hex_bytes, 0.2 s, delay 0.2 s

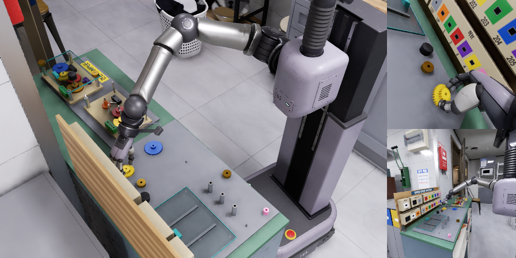R -218 1021 778, 0 100 0, -54 1 -84, 30, tips 13 18 105, 20 60 105, 5 60 106, -8 34 55. Base. Camera 1054, 0 74 68, 100 0 0

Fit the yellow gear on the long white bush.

7F7801800800800800CDF8018148008007DD8008007D8800800800800800800800
